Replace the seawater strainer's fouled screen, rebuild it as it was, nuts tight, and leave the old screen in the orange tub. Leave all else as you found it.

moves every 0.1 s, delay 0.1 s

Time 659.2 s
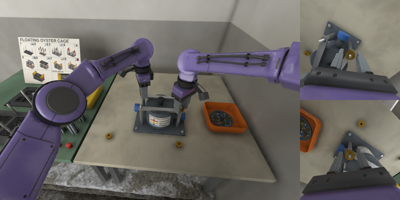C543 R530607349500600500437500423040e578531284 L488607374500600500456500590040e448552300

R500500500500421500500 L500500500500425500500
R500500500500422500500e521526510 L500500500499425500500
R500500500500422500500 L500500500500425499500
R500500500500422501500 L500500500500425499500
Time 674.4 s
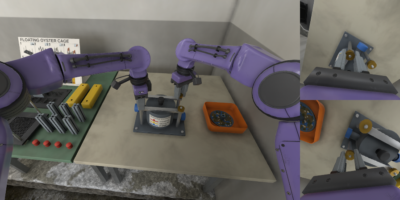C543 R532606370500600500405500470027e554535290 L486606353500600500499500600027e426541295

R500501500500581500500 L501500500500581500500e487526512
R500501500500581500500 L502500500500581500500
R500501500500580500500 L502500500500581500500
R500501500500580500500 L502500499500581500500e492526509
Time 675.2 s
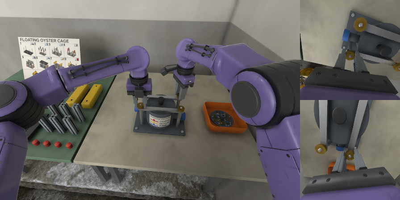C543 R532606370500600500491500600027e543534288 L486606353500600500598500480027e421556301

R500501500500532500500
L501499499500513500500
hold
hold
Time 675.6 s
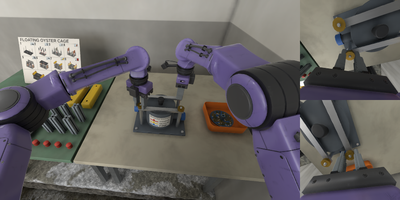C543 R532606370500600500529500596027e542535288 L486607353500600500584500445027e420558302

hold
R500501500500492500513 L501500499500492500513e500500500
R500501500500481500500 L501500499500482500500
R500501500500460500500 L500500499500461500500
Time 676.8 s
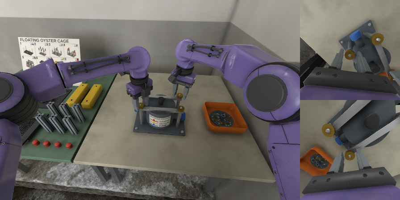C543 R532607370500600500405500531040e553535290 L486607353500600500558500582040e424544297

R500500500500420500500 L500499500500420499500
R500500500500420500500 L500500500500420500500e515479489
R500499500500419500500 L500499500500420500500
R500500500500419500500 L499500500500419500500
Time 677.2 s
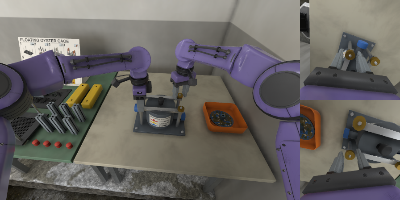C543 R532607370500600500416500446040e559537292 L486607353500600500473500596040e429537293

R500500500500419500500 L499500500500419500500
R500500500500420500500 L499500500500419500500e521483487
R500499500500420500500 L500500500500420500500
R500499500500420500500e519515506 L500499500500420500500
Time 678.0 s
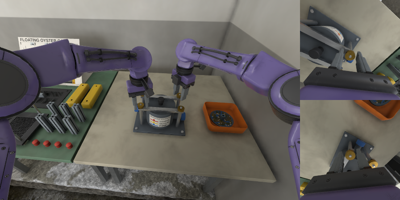C543 R532607370500600500571500430040e570545296 L486607353500600500412500453040e445527284

R500499500500420500500 L499500500500420500500
R500499500500420501500 L499500500500420500500
R500500500500424501500e511517505 L500500501500424500500
R501500500500444500500 L500500501501444500500
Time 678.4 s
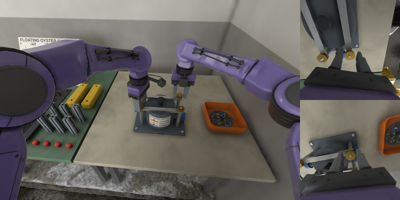C543 R532606370500600500599500511040e573549297 L486607353500600499481500402040e453525280

R500500500500469500460 L500499500501469500460
R500500500500495500500 L500500500500495500500
R499499500500515500500 L500500499500515500500
R500500500500538500500 L500500500500538500500
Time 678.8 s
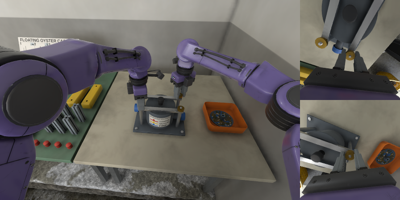C543 R532607370500600500590500544027e574551298 L486607353500600500516500401027e455525279

R500500500500558500500 L500500500500558500500
R500500500500572500500e492486496 L500500500500572500500e473503513
R499500500500578500500 L500500500500578500500
R499500500500580500500 L500500500500580500500
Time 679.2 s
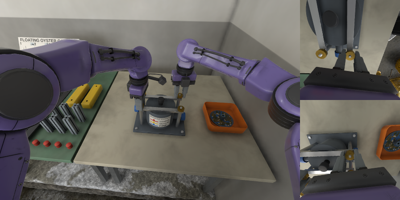C543 R532607370500600500599500484027e572547296 L486607353500600500456500410027e448526283

R499500500500580500500 L500500500500580500500
R499500500500580500500 L500500500500581500500e471511515
R499500500500581500500 L500500500500581500500
R499500500500581500500e485488495 L500500500500581500500
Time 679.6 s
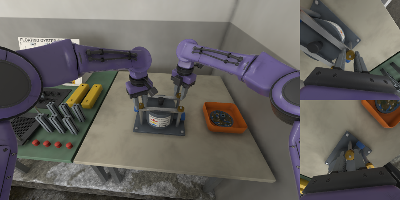C543 R532607370500600500550500414027e567542294 L486607353500600500403500478027e439529287

R499500500500581500500 L500500500500580500500
R499500500500581500500 L500500500500580500500
R499500500500581500500 L500500500500580500500e478520514
R499500500500581500500 L500500500500581500500
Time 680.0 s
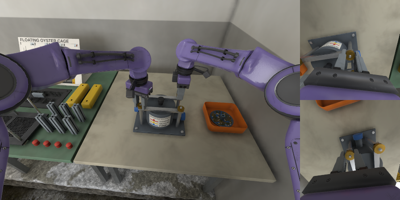C543 R532607370500600500464500407027e562538293 L486607353500600500421500562027e432534291

R499500500500580500500 L500500500500581500500
R499500500500580500500 L500500500500581500500e482523513
R499500500500580500500 L500500500500580500500
R499500501500581500500 L500500500500580500500
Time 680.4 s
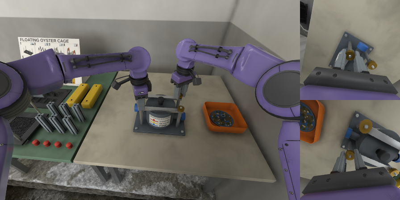C543 R532607370500600500405500469027e555535291 L486607353500600500499500600027e426541295

R499500501500581500500e483498497 L500500500500580500500e487524511
R500500501500581500500 L500500500500581500500
R500500501500581500500 L500500500500581500500
R500500501500581500500 L500500500500581500500e491526509
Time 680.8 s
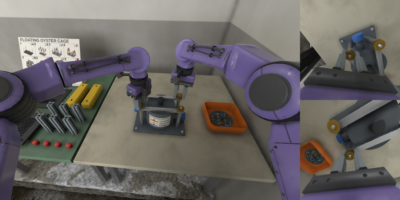C543 R532607370500600500417500555027e550534290 L486607353500600500577500564027e422549299

R500500500500581500500 L500500500500581500500
R500500500500580500500 L500500500500581500500
R500500500500576500500 L500500500500576500500e495526507
R500500500500556500500 L500500500500556500500
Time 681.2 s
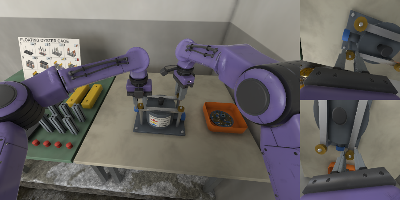C543 R532607370500600500491500600027e544534289 L486607353500600500598500479027e420556301

R500500500500532500500
hold
hold
hold
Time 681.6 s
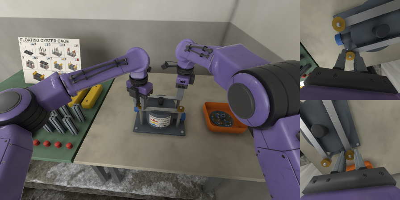C543 R532607370500600500528500596027e542535288 L486607353500600500583500445027e420560302

hold
R500500500500492500513 L500499500500493500513
R500500500500482500500 L500499500500482500500
R500500500500461500500 L500500500500461500500
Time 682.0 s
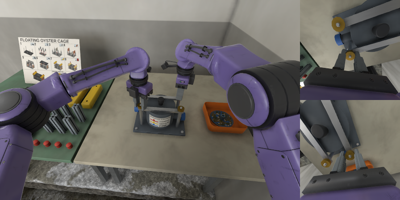C543 R532607370500600500525500597040e543535288 L486607353500600500585500448040e420559302

R500500500500442500500 L500500499500442500500
R500500500500428500500 L500500499500428500500e503478493
R500500500500422500500 L500499500500422500500
R500499500500420500500 L500500500500420500500
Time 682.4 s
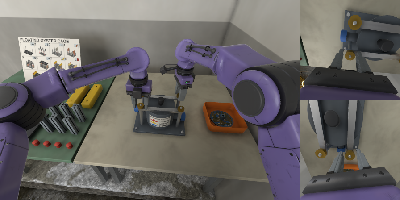C543 R532607370500600500464500593040e547535289 L486607353500600500600500507040e421552300

R500499500500420500500 L500500500500420500500e508476491
R500499500500420500500 L500500500500420500500
R500500500500420500500 L500499500500420500500e511478491
R500500500500419500500 L500499500500419500500
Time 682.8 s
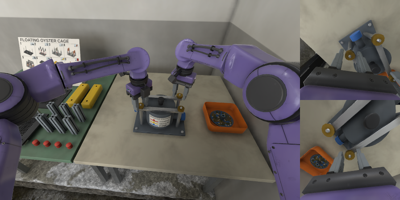C543 R532607370500600500405500532040e553535291 L486607353500600500558500581040e424544297

R500500500500419500500 L500499500500419500500
R500500500500419500500 L500500500500419500500e515479489
R500499500500420500500 L500500500500419500500
R500500500500420500500 L499500500500419500500
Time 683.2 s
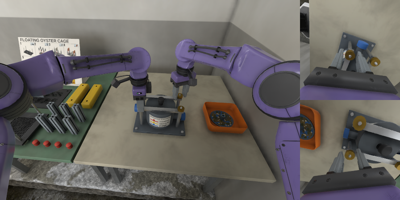C543 R532607370500600500416500446040e559537292 L486607353500600500473500596040e429537293

R500500500500420500500e521511506 L499499500500420500500
R500500500500419500500 L499499500500420500500
R500500499500419500500 L500499500500420500500e522484487
R500499500500419500500 L500500500500419500500
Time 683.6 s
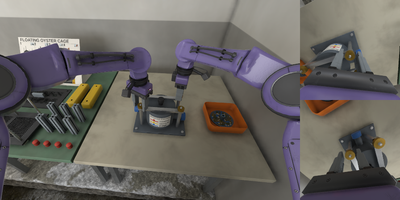C543 R532607370500600500490500401040e565541294 L486607353500600500408500539040e436531289

R500499500500420500500 L500500500500419500500
R500500500500420500500 L500500500500419499500
R500500500500420501500 L500499500500420500500e526491487
R501500500500419501500 L500499500500420500500
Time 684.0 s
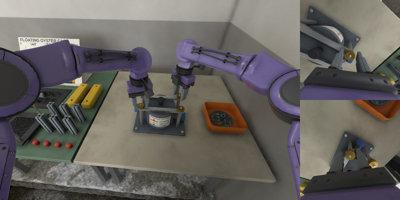C543 R532607370500600500571500429040e569545296 L486607353500600500412500452040e444527284

R500500500500419500500e513517505 L500500500500420500500
R500500500500419500500 L500500501500419500500
R500500500500424500500 L500500500500423500500
R500500500500445500500 L500499500500444500500
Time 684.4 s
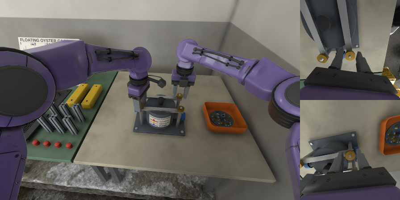C543 R532607370500600500599500511040e573550297 L486607353500600500482500402040e453526281

R500500500500470500460 L500499500500470500460
R500500500500495500500 L499499500500496500500
R500499500500514500500 L499500500500515500500
R500500500500538500500 L499500500500538500500
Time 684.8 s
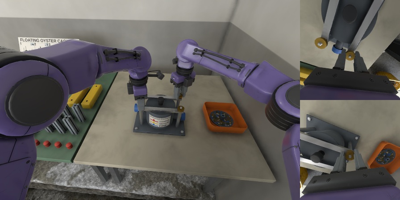C543 R532607370500600500590500544027e573551298 L486607353500600500516500401027e455525280

R500500500500558500500e495490497 L499500500500558500500e478501509
R500500500500572500500 L499500500500572500500
R500500500500578500500 L499500500500578500500
R499500500500580500500 L500500500500580500500
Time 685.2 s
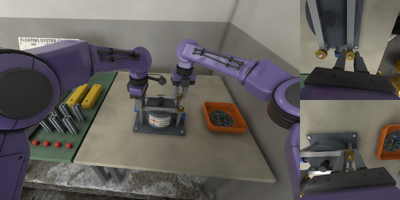C543 R532607370500600500599500484027e571547296 L486607353500600500456500410027e448526283

R499500500500580500500 L500500500500580500500e470509514
R499500500500581500500 L500500500500580499500
R499500500500581500500e487487495 L500500500500580499500
R499500500500581500500 L500500500500581499500
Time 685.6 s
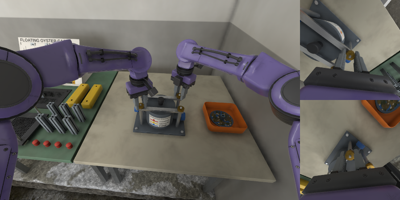C543 R532607370500600500550500413027e567542295 L486607353500600500403500477027e439529287

R499500500500580499500 L500500500500581500500
R499500500500580499500 L500500500500581500500e476518514
R499500500500581499500 L500500500500580500500
R499500500500581500500 L500500500500580500500
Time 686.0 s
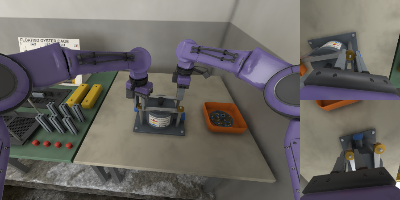C543 R532607370500600500464500407027e562538293 L486607353500600500422500562027e431534292

R499500500500581500500 L500500500500580500500e481522513
R499500501500581500500 L500500500500581500500
R499500501500581500500 L500500500500581500500
R499500501500580500500 L500500500500581500500e485525512
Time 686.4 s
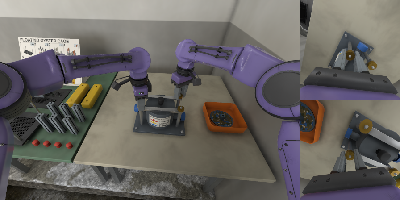C543 R532607370500600500405500470027e555535291 L486607353500600500499500600027e426541295

R499500501500580500500 L500500500500581500500
R500500501500580500500e483498497 L500500500500580500500
R500500501500581500500 L500500500500580500500
R500500501500581500500 L500500500499580500500e492526509
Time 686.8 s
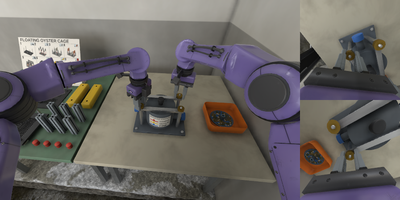C543 R532607370500600500417500555027e549534290 L486608353500600501577500564027e422549299

R500500501500581500500 L500500500499581500500
R500500501500581500500 L500500500500581500500
R500500500500577500500 L500500500500577500500e496524507
R500500500499556500500 L500500500500556500500
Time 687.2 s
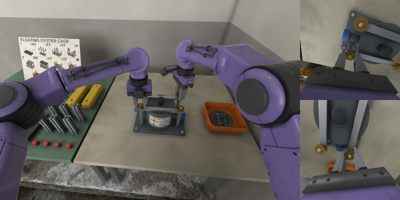C543 R532607370500600500491500600027e544534289 L486608353500600500598500480027e420557301

L500500500500532500500
R500500500499512500500
hold
hold
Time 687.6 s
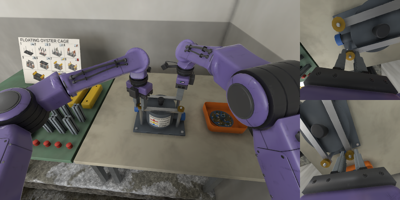C543 R532607370500600500529500596027e542535288 L486608353500600500583500445027e420559302

hold
R500500500500492500513 L500500500500492500513
R500500500500481500500 L500500500500481500500
R500500500499460500500 L500500500500461500500e502489497
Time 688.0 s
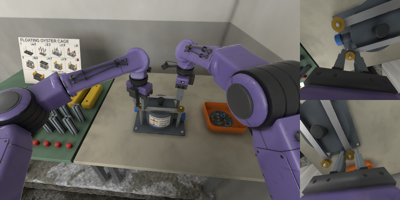C543 R532607370500600501526499597040e542535288 L486608353500600500585500448040e420559302

R500500499499442500500 L500499499500442500500
R500500499500428500500 L500500499500429500500
R500500500500422500500 L500499500500422500500e506476493
R500500500500420500500 L500499500500420500500
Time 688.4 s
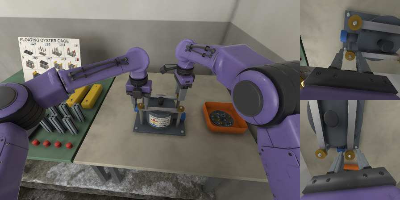C543 R532607370500600500465500594040e547534289 L486607353500600500600500506040e421552300

R500500500500419500500 L500499500499419500500
R500500500500419500500 L500500500500419500500e510477491
R500499500500419500500 L500500500500420500500
R500500499500420500500 L500500500500420500500
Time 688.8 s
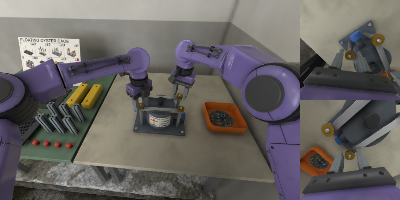C543 R532607370500600500405500531040e552535291 L486608353500600500558500582040e424545297

R500499500500420500500 L500500500500420500500e514478489
R500500500500420500500 L499499500500419500500
R500500500500419501500e523508506 L500499500500419500500
R500500500500419501500 L499499500500419500500
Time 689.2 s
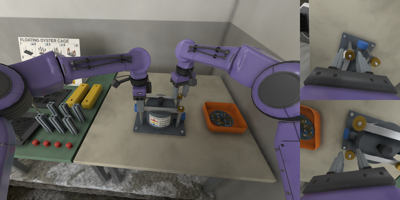C543 R532607370500600500416500446040e559537292 L486608353500600500473500596040e429537293

R500500500500419500500 L500500500500419500500e519482488
R500499500500420500500 L500500500500420500500
R500499500500420500500 L500500500500420500500
R500499500500420500500 L499499500500420500500
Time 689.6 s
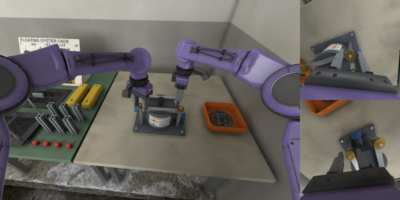C543 R532607370500600500489500401040e565540294 L486608353500600500408500539040e436531289

R501500500500419500500 L500499500500419500500e525486486
R500500500500419501500 L500499500500419500500
R500500500500419501500e517516505 L500500500500419500500
R500500500500420501500 L500500500500420500500
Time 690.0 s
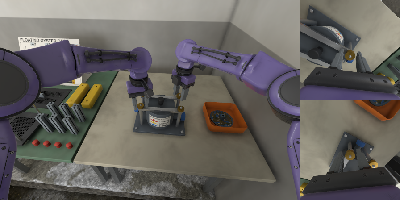C543 R532607370500600499571499430040e569545296 L486608353500600500412500453040e444527285

R500500500501420500500 L500500500500420500500
R500500500501420500500 L500499500500420500500
R500500500501423500500 L499499500500423500500e524498488
R500500500500444500500 L499499500501444500500
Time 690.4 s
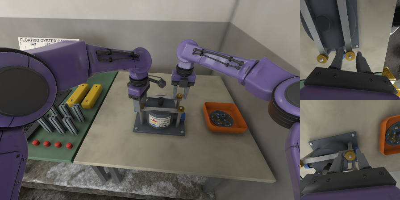C543 R532607370500600500599500511040e573550297 L486608353500600499481500402040e453526281

R500500500500469500460 L500500500501470500460
R500500500500495500500 L500500500500496500500
R500500500500515500500 L500500500500515500500
R500500500500538500500e497494498 L500500500500538500500
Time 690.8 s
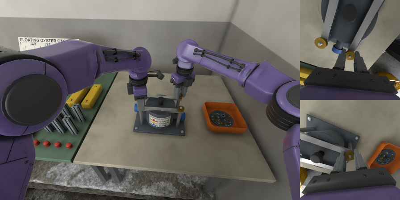C543 R532607370500600500590500544027e574551297 L486607353500600500515500401027e455525280

R500500500500558500500 L500500500500557500500
R500500500500572500500 L500500500500572500500
R499500500500578500500 L500500500500578500500e471505514
R499500500500580500500 L500500500500580500500
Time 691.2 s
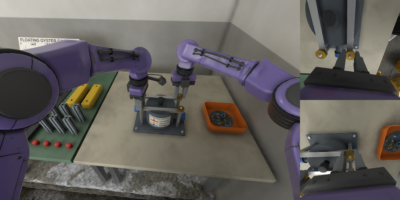C543 R532607370500600500599500484027e571547296 L486607353500600500456500410027e448526283

R499500500500580500500e488486495 L500500500500580500500
R499500500500581500500 L500500500500580500500
R499500500500581500500 L500500500499581500500
R499500500500581500500 L500500500499581500500e474516515
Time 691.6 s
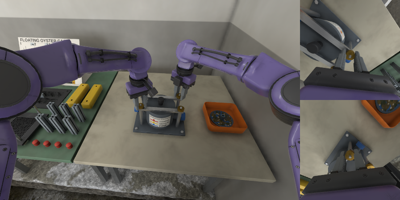C543 R532607370500600500550500413027e567542295 L486608353500600501403500477027e439529287

R499500500500581500500 L500500500500581500500
R499500500500581500500 L500500500500580500500
R499500500500580500500 L500500500500580500500e477520514
R499500500500580500500 L500500500500580500500
